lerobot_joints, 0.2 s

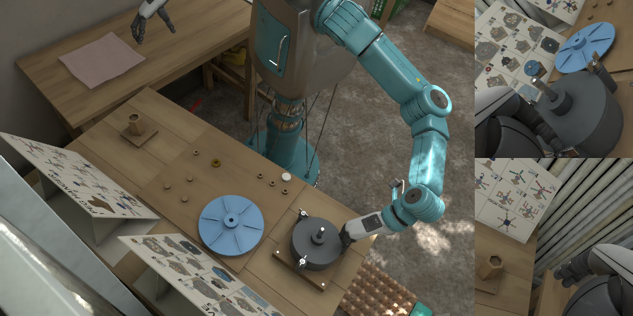R joints 123 44 -110 124 68 -72 84, 476 -158 311, 0 0 -100, 100 0 0, 96, tips 15 -12 123, 21 106 124, 4 106 125. L joints -38 58 51 73 102 -66 -65, 271 660 113, 3 -1 -100, -96 27 -3, 2, tips 16 -35 124, 16 -59 125, 6 -45 63. Torso joints 332. Camera 709 822 973, -28 -51 -81, -88 47 1
{"right_j1.pos": 123.4, "right_j2.pos": 44.2, "right_j3.pos": -110.1, "right_j4.pos": 123.8, "right_j5.pos": 68.4, "right_j6.pos": -72.2, "right_j7.pos": 84.3, "right_grip.pos": 100, "right_thumb_x.pos": 15.0, "right_thumb_y.pos": -12.0, "right_thumb_z.pos": 123.1, "right_index_x.pos": 21.2, "right_index_y.pos": 105.6, "right_index_z.pos": 124.3, "right_middle_x.pos": 4.0, "right_middle_y.pos": 106.3, "right_middle_z.pos": 125.3, "left_j1.pos": -37.7, "left_j2.pos": 58.0, "left_j3.pos": 50.7, "left_j4.pos": 73.2, "left_j5.pos": 102.4, "left_j6.pos": -65.8, "left_j7.pos": -64.6, "left_grip.pos": 2, "left_thumb_x.pos": 15.9, "left_thumb_y.pos": -34.8, "left_thumb_z.pos": 124.3, "left_index_x.pos": 16.2, "left_index_y.pos": -58.8, "left_index_z.pos": 124.9, "left_middle_x.pos": 6.3, "left_middle_y.pos": -45.2, "left_middle_z.pos": 62.7, "t1.pos": 332.2}

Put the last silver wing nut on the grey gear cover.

{"right_j1.pos": 123.4, "right_j2.pos": 44.2, "right_j3.pos": -110.1, "right_j4.pos": 123.8, "right_j5.pos": 68.4, "right_j6.pos": -72.2, "right_j7.pos": 84.3, "right_grip.pos": 100, "right_thumb_x.pos": 15.0, "right_thumb_y.pos": -12.0, "right_thumb_z.pos": 123.1, "right_index_x.pos": 21.2, "right_index_y.pos": 105.6, "right_index_z.pos": 124.3, "right_middle_x.pos": 4.0, "right_middle_y.pos": 106.3, "right_middle_z.pos": 125.3, "left_j1.pos": -37.5, "left_j2.pos": 57.8, "left_j3.pos": 50.4, "left_j4.pos": 73.0, "left_j5.pos": 102.4, "left_j6.pos": -65.7, "left_j7.pos": -64.9, "left_grip.pos": 0, "left_thumb_x.pos": 17.3, "left_thumb_y.pos": -43.7, "left_thumb_z.pos": 121.9, "left_index_x.pos": 17.7, "left_index_y.pos": -49.9, "left_index_z.pos": 121.9, "left_middle_x.pos": 6.3, "left_middle_y.pos": -45.2, "left_middle_z.pos": 62.6, "t1.pos": 332.2}
